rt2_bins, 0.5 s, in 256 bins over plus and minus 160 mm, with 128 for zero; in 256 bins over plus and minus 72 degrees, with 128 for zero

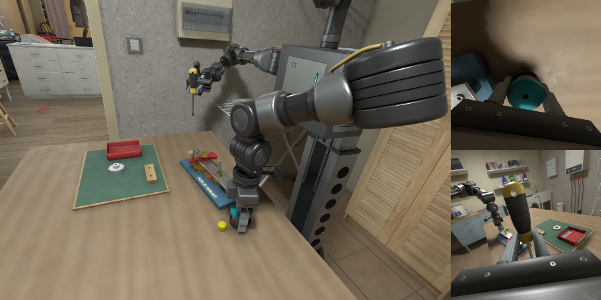R 479 -250 228, 45 89 -6, 89 -45 -1, 26. L 459 304 23, 0 0 -100, 26 96 0, 59. Base. Camera 673 699 462, -32 -82 -47, -94 32 8

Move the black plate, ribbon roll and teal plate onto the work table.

0 128 128 128 128 128 128 255 128 128 123 128 128 128 140 128 128 128
